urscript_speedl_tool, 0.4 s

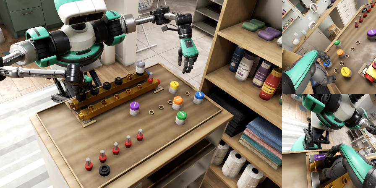R -227 766 847, 1 100 0, 4 0 100, 47, tips 15 16 124, 24 78 125, 7 78 126, -10 40 66, -22 39 60. L 246 684 990, -1 100 0, -30 0 95, 47, tips 15 -16 124, 24 -78 125, 6 -78 125, -10 -40 66, -21 -39 59. Base. Camera 1707, 4 66 75, 100 -6 0

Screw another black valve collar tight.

speedl(in_tool([-0.005, -0.002, 0.000, -0.01, 0.00, -1.77]), a=5) # right
rq_move(149) # right
set_thumb([0.000, 0.013, 0.000]) # right
set_index([0.000, -0.014, 0.000]) # right
set_middle([0.000, -0.016, 0.000]) # right
set_ring([0.000, 0.000, 0.000]) # right
set_little([0.000, 0.000, 0.000]) # right
speedl(in_tool([0.000, 0.000, 0.000, 0.00, 0.00, 0.00]), a=5) # left
rq_move(129) # left
set_thumb([0.000, 0.000, 0.000]) # left
set_index([0.000, 0.000, 0.000]) # left
set_middle([0.000, 0.000, 0.000]) # left
set_ring([0.000, 0.000, 0.000]) # left
set_little([0.000, 0.000, 0.000]) # left
set_base([0.000, 0.000, 0.000])
